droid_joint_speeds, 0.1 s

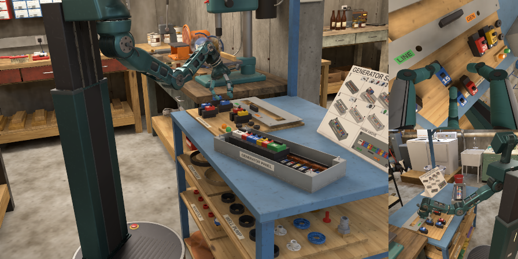R joints -71 50 69 -21 -92 166, 351 479 97, 31 -37 -88, -37 -90 25, 62, tips 0 -39 153, 35 20 153, -34 19 152. Torso joints 578. Base. Camera 888 -1246 576, -36 87 -34, 93 36 -6

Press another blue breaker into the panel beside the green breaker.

[0.00, -0.06, -0.06, 0.00, 0.12, 0.04, 0.58, 0.000, 0.000, 0.000, 0.000, 0.000, 0.000, 0.000, 0.000, 0.000, 0.000, 0.000, 0.000, 0.00]
